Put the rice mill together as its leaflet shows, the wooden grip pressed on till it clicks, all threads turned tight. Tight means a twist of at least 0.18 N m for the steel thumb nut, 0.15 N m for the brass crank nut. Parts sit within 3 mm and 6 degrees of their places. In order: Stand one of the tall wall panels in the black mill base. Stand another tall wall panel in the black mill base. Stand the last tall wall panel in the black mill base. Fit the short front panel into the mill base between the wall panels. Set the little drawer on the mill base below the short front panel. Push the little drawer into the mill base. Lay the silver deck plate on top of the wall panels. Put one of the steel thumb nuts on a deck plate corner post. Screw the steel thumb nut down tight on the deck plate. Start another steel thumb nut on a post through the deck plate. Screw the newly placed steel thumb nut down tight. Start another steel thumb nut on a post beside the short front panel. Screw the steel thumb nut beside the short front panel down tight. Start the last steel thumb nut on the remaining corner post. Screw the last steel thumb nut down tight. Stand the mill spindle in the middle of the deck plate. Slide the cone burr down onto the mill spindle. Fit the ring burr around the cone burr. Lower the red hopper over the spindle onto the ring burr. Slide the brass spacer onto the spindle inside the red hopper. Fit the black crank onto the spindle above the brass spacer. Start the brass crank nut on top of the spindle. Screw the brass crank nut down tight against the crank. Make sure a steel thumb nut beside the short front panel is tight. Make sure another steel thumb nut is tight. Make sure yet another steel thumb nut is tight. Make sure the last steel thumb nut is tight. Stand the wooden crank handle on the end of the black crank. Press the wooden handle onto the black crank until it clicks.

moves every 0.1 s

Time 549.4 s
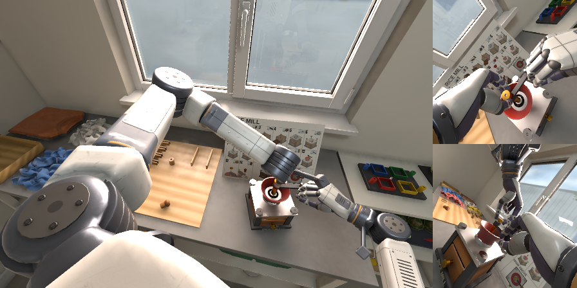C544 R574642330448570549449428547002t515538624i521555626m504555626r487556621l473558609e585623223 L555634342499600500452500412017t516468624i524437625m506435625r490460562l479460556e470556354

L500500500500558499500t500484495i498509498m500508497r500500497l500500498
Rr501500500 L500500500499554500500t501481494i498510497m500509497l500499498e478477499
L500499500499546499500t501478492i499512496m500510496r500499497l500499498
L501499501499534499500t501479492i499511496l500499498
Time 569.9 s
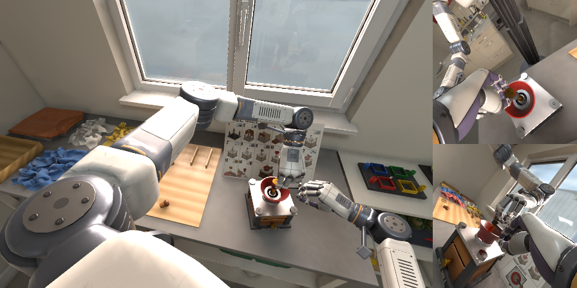C544 R574642330448570549449428548002t515538624i521555626m504555626r488555621l473558609e584623223 L556634342500600500517500599007t516464623i523435625m506449621r490457556l478458551e489563350

Rr499501500 Lt502491497i499511497m500496501
Lt502494498i500508498m500498501
Rr499502501 Lt501497499i500503499m500501499
Rr500502501 Lt500500499i500499500
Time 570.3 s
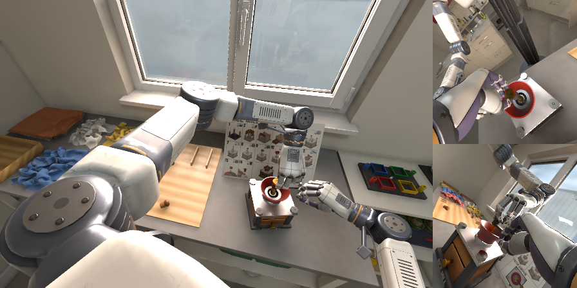C544 R574642330448570549449428548002t515538624i521555626m504555626r487555621l473558609e585623223 L556634341500600500517500598011t515467624i523435625m506446622r490457556l478458551e489563350

Rr500502501 Lt500501500i500496500m500499499
Rr500502501 Lt500503500i500494500m500495500
L499500500t501510501i500490500m500486503r500502504l500502504
Lt501511501i500494500m500486504l500501503
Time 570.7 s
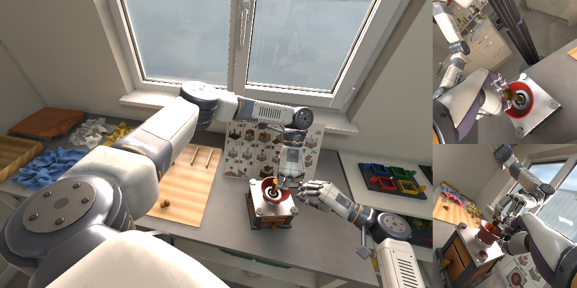C544 R574642330448570549449428548002t515538624i521555626m504555626r487557622l473558609e585623223 L556634342500600500517500598018t515469624i523430625m506444621r490457556l478458551e489563350

Rr500499500 Lt500507501i501501500m500489503r500502507l501502506
Lt500502500m500494501r500500504l500500503
Lr500500504l500500503
Ll500500502
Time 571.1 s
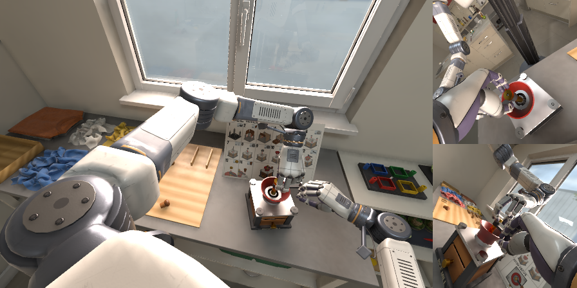C544 R574642330448570549449428548002t515538624i521555626m504555626r487556622l473558609e585623223 L556634341500600500517500598033t515477624i524429626m506430625r490459564l478460557e489563350

Lr500500502
Lr500500502
Ll501500501
Lr500501501
hold
Ll500501501
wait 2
R510498493499500500500 L499500500t500496500i500506500m500504500
